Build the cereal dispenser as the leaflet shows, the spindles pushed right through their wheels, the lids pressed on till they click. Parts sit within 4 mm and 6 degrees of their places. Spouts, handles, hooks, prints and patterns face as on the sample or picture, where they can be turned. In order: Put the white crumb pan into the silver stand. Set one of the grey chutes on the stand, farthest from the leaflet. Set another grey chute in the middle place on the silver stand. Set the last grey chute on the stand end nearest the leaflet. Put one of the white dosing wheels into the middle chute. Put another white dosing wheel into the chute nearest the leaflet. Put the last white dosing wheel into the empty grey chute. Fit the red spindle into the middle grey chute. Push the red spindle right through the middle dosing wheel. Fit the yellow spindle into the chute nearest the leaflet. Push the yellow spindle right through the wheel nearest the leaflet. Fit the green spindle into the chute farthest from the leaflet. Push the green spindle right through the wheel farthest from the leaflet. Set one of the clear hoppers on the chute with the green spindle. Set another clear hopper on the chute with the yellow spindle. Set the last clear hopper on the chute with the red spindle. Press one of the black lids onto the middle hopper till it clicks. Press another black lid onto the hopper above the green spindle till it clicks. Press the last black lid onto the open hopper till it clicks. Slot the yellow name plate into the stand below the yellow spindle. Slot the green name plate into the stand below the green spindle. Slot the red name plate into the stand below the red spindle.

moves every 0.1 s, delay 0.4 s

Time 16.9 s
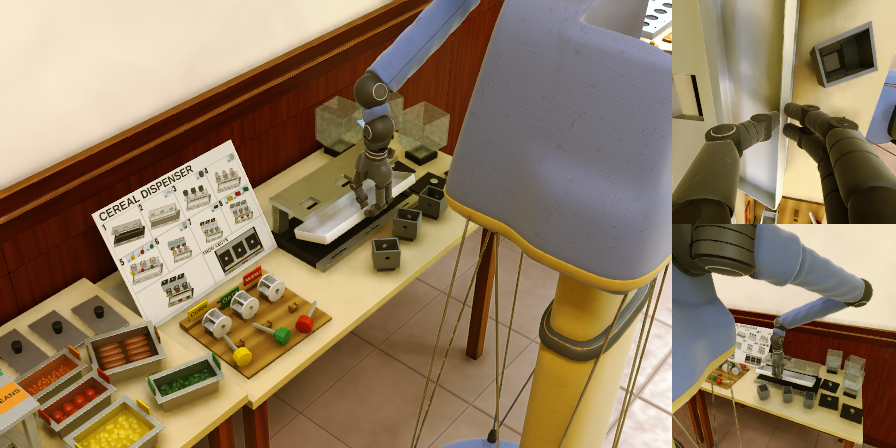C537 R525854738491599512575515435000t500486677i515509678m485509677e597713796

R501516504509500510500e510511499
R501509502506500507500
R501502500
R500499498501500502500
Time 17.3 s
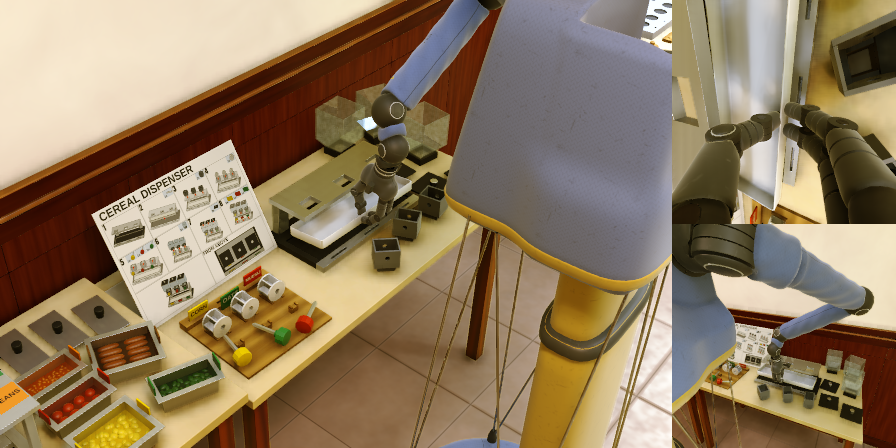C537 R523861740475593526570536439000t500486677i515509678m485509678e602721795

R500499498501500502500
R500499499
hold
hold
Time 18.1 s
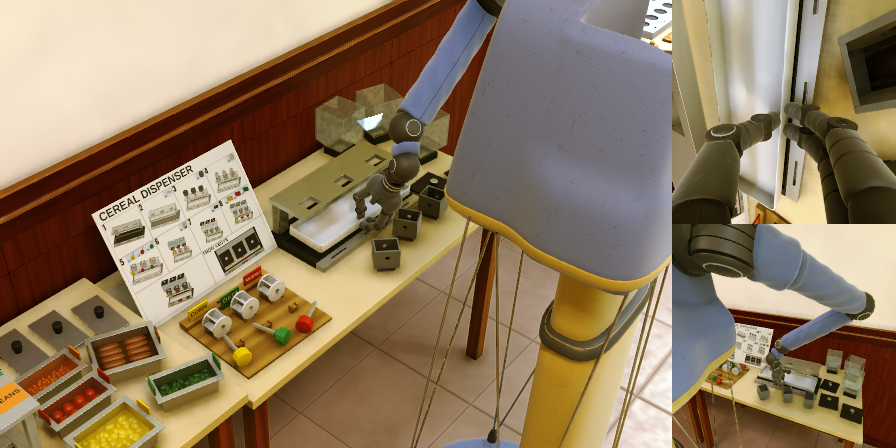C537 R523866742465587534566549442000t500486677i515509678m485509678e605724794

hold
R500499499
R499501500502500500500
R498502500
R498501500
R499501500
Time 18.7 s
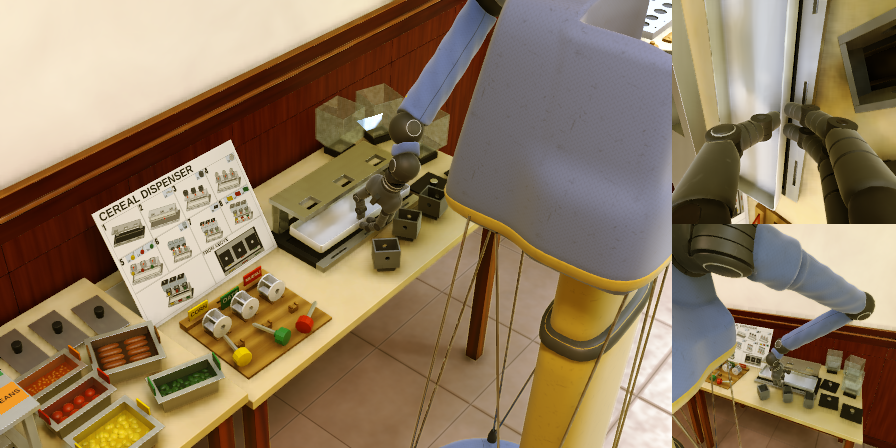C537 R523866742465587534566549442000t500486677i515509678m485509678e604724794

R499502500501499500500
R498502500502499500500
R498501501
R498502500
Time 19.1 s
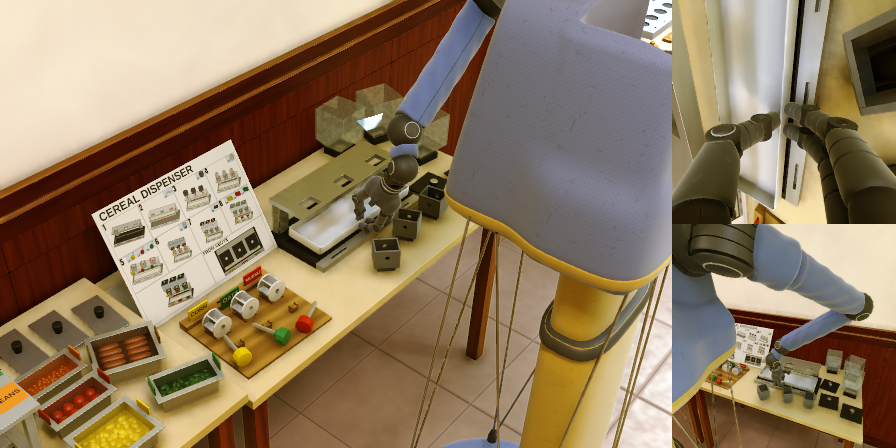C537 R523868742465587535566549443000t500486677i515509678m485509678e603725794

R499502499
R500501498
hold
hold
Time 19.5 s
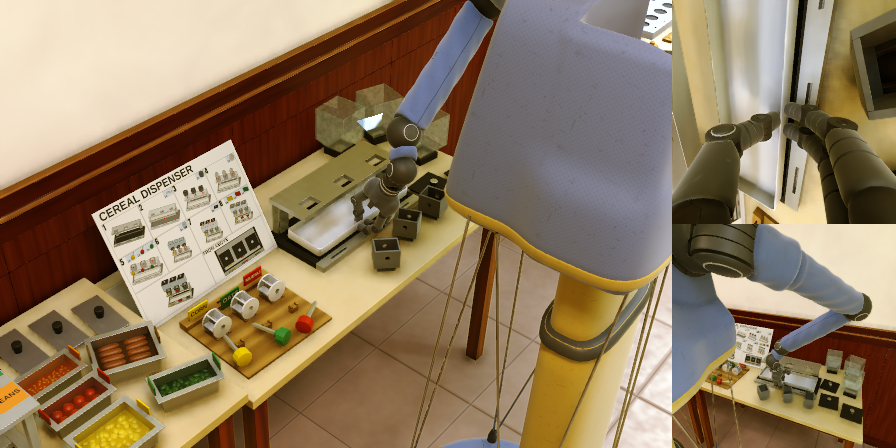C537 R522869743465587536567550444000t500486677i515509678m485509678e602726793

R500498499
hold
R500499499t500507497i500497499m500498500
Rt500501500i500499500m500499500
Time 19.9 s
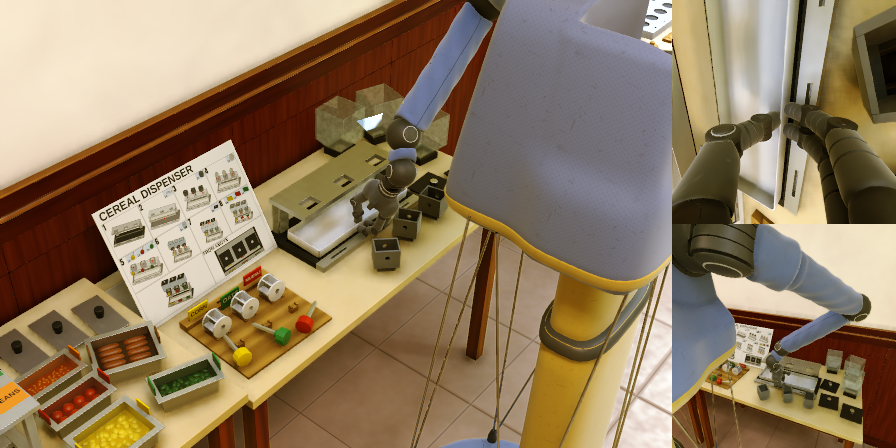C537 R522871743465587536567549444000t500486677i515509678m485509678e602727793

Rt500498500i500502500m500502500
Rt500498499i500503500m500503500
R500498499500500500500t500498499i500504500m500505500
Rt500496499i500507500m500506500
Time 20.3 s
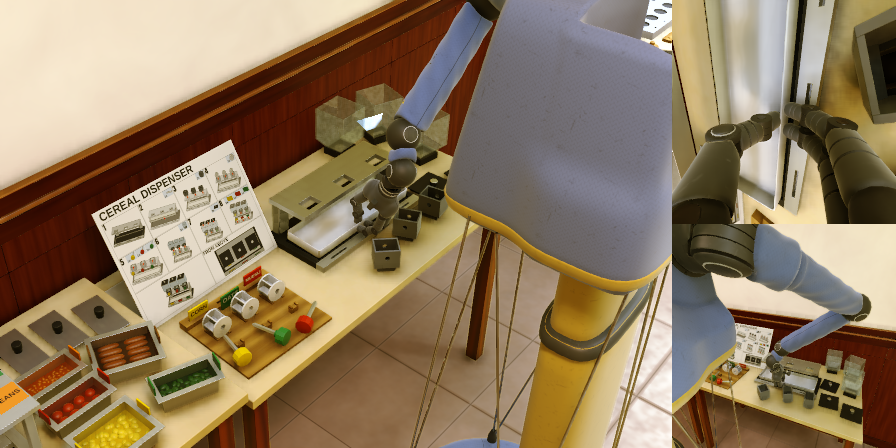C537 R522871743465587536567549444000t500486677i515509678m485509678e602727793

Rt500498500
hold
Ri500502500
Rm500503501
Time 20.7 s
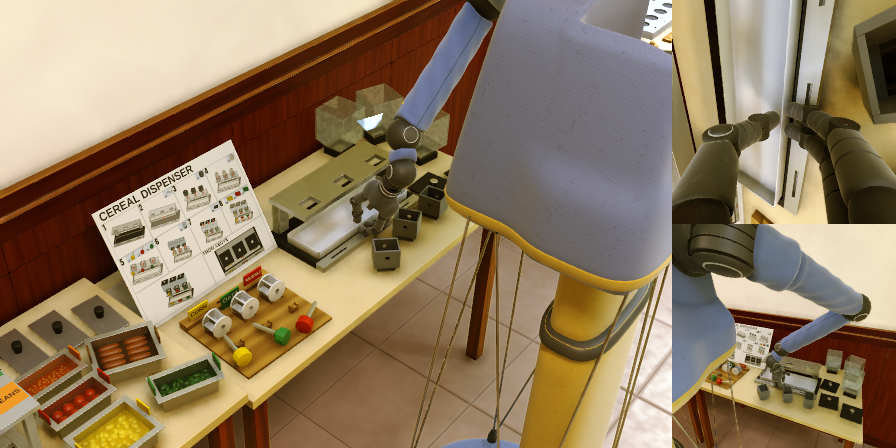C537 R522871743465587536567550444007t500483677i515512678m485512678e602727793

Ri500501500
hold
Rm500504501
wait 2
R505488494t500493500i500510500m500513501
R510475488t500484500i500517500m500524501
R515462483t500477500i500523500m500527500e513491506
R520456479t500474499i500526500m500525499e515492506
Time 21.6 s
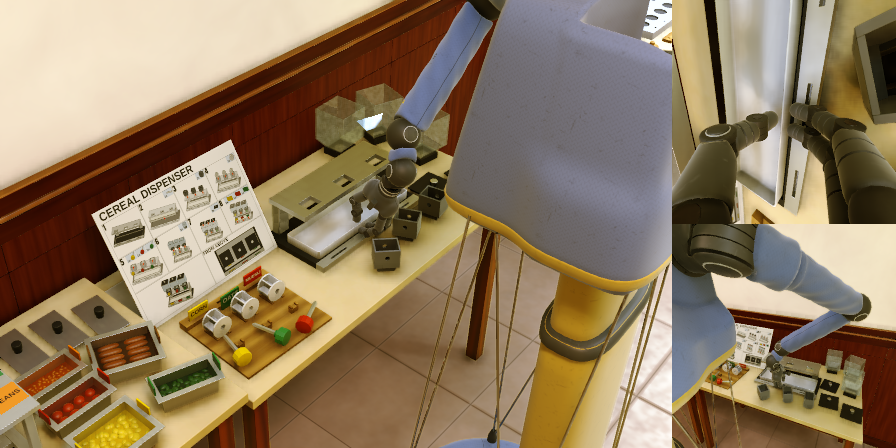C537 R522871743465587536567549444013t500481677i515517678m485516677e602726793

R524456476t500475499i500525500m500521499e515495505
R527462476499499498500e514498503
R528475479496495494500e514492506
R526489485493491491500m500503500e517484509
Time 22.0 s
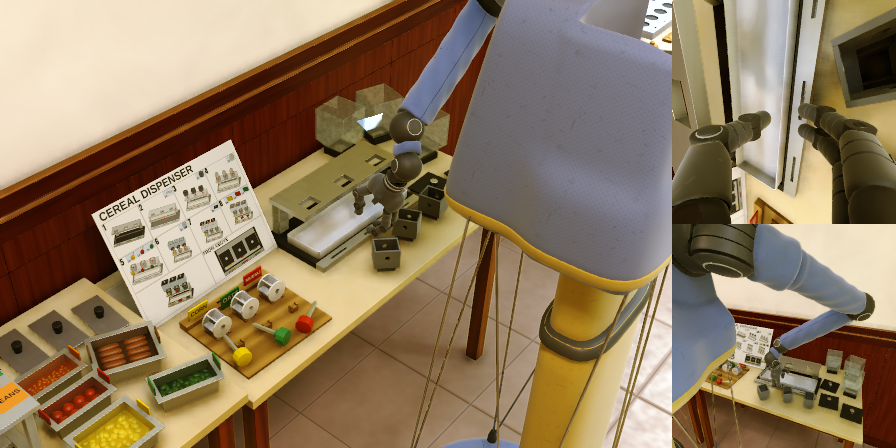C537 R525862739465587535567549444044t500467677i515531678m485535679e606724795

R525498492491488489500
R524501500490488488500
R521502508490488487500
R517502516491487486500
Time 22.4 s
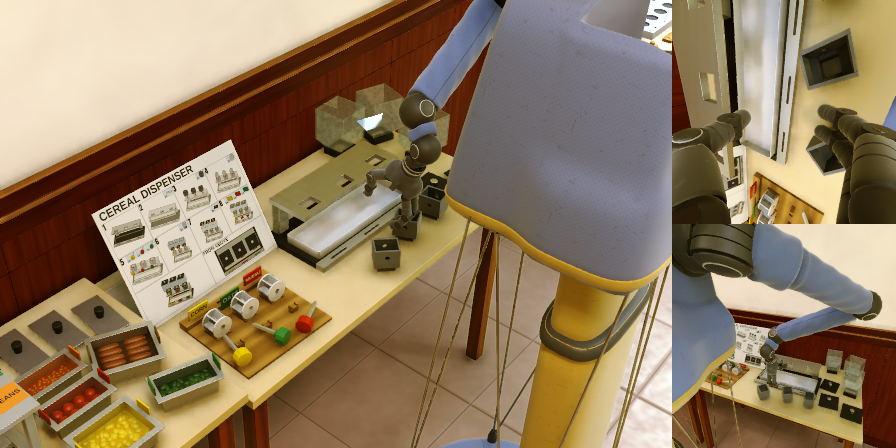C537 R536847730467589532570546445089t500443676i515555678m485555678e612722797

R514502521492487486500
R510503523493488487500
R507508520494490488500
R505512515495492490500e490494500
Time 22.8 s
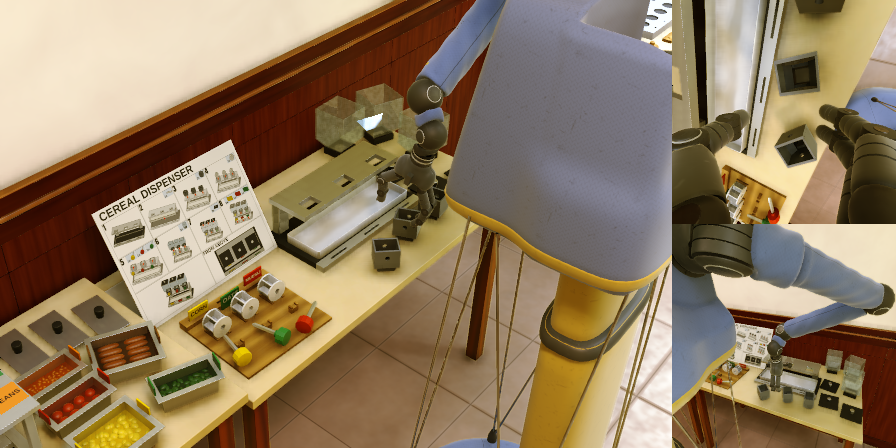C537 R547848730478596515584527453091t500443676i515556678m485556678e620714801

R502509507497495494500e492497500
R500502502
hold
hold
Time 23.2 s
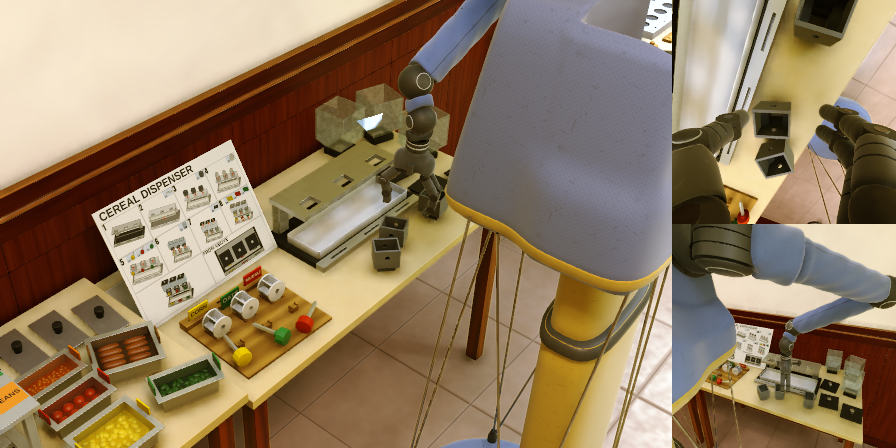C537 R552850739494600503594506467091t500443676i515556678m485556678e622707803

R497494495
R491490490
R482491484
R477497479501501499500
